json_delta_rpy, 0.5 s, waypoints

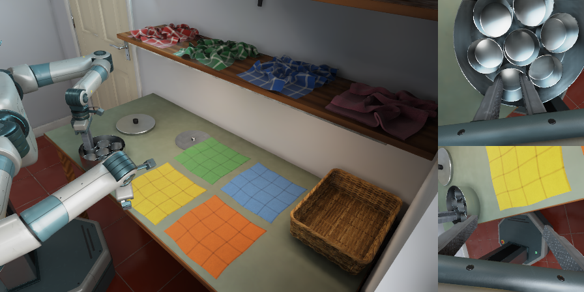R 359 -444 948, 11 60 -79, -16 -78 -61, 128. L 323 11 827, 0 0 -100, -37 -93 0, 32. Base. Camera 229 -1222 1647, 44 68 -58, 85 -52 4

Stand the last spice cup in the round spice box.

{"right": {"position": {"x": 0.8, "y": 0.5, "z": -0.2}, "rotation": {"roll": 0.0, "pitch": 0.0, "yaw": 0.6}}, "left": {"position": {"x": 0.0, "y": 0.0, "z": -14.0}, "grip": 0.31}, "base": {"forward": 0.2, "left": -0.1, "turn_left": 0.0}}
